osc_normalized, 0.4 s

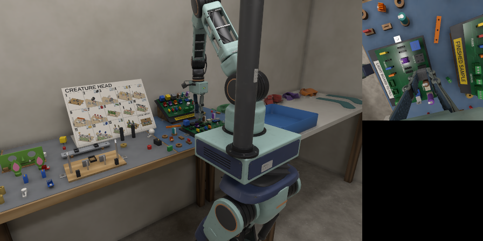R 476 -155 78, 0 -1 -100, 100 -1 0, 24. Base. Camera -444 580 448, 79 -53 -33, -56 -82 -3

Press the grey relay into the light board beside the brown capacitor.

[0.001, -0.003, -0.032, 0.000, 0.000, 0.000, 1.00, 0.000, 0.000, 0.000]
